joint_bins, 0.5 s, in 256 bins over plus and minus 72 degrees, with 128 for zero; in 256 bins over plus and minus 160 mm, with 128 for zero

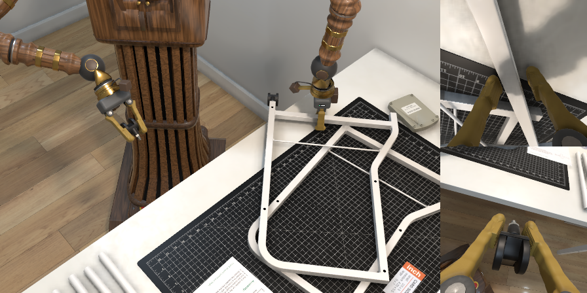R joints 65 37 72 121 -1 46 76, 408 -7 874, 55 58 -60, 72 -69 -1, 26. L joints 116 52 -20 110 22 11 9, 234 524 776, 0 12 -99, -100 7 0, 37. Torso joints 458. Camera 1299 252 1878, -65 -2 -76, -5 100 1

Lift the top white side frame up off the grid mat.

122 169 124 151 105 108 128 1 127 128 128 127 128 127 128 1 128
